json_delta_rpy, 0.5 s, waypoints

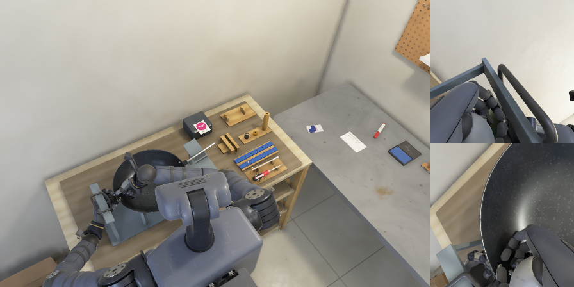R 551 115 178, 11 86 -49, 49 -48 -73, 3, tips 17 34 106, 19 60 107, 7 43 73, -10 40 63, -21 39 58. L 554 118 177, -1 -94 35, -99 -4 -13, 0, tips 17 -36 106, 19 -54 108, 7 -43 69, -10 -41 61, -22 -40 55. Base. Camera -294 184 1478, 52 -34 -78, -52 -85 2

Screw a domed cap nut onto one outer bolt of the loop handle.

{"right": {"position": {"x": 0.4, "y": 1.8, "z": -1.0}, "rotation": {"roll": -6.1, "pitch": -24.2, "yaw": 15.1}, "grip": 0.05, "thumb": {"thumb_x": -0.2, "thumb_y": -0.8, "thumb_z": 0.2}, "index": {"index_x": -0.2, "index_y": 0.9, "index_z": 0.0}, "middle": {"middle_x": 0.0, "middle_y": 0.1, "middle_z": 0.5}, "ring": {"ring_x": 0.0, "ring_y": 0.0, "ring_z": 3.0}, "little": {"little_x": 0.4, "little_y": 0.1, "little_z": 0.7}}, "left": {"position": {"x": 0.2, "y": -0.1, "z": 0.2}, "rotation": {"roll": 0.0, "pitch": 0.0, "yaw": 0.1}, "thumb": {"thumb_x": 0.7, "thumb_y": -1.9, "thumb_z": -0.5}, "index": {"index_x": 0.6, "index_y": 1.9, "index_z": -1.3}, "middle": {"middle_x": -0.1, "middle_y": 0.0, "middle_z": 0.2}, "ring": {"ring_x": -0.2, "ring_y": -0.2, "ring_z": -0.3}, "little": {"little_x": 0.4, "little_y": 0.5, "little_z": 0.4}}}
